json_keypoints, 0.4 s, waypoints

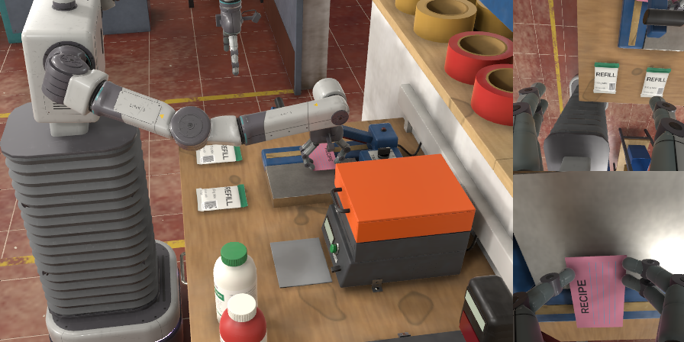R 714 -294 59, 0 9 -100, -100 0 0, 57, tips 0 -38 139, 12 36 139, -12 36 139. L 483 -86 311, 0 0 -100, 0 -100 0, 126, tips 0 75 145, 12 -74 147, -12 -74 147. Camera 344 -1782 1171, 9 80 -60, 99 -13 -2
{"right": {"points": [714.3, -303.8, 179.1, 752.8, -293.5, 59.5, 676.0, -293.6, 59.5], "thumb": [0.0, -37.6, 139.0], "index": [11.5, 36.3, 139.3], "middle": [-11.5, 36.3, 139.0]}, "left": {"points": [483.0, -86.6, 431.0, 482.7, -159.4, 310.8, 482.8, -13.3, 311.1], "thumb": [0.0, 75.1, 145.4], "index": [11.5, -74.1, 146.5], "middle": [-11.5, -74.1, 146.5]}}

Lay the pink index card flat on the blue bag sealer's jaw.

{"right": {"points": [711.8, -263.8, 169.0, 742.6, -253.0, 49.5, 680.8, -252.8, 49.5], "thumb": [0.0, -34.5, 138.8], "index": [11.5, 34.5, 140.0], "middle": [-11.5, 34.5, 140.0]}, "left": {"points": [482.7, -86.5, 430.4, 482.4, -159.3, 310.2, 482.4, -13.2, 310.5]}}
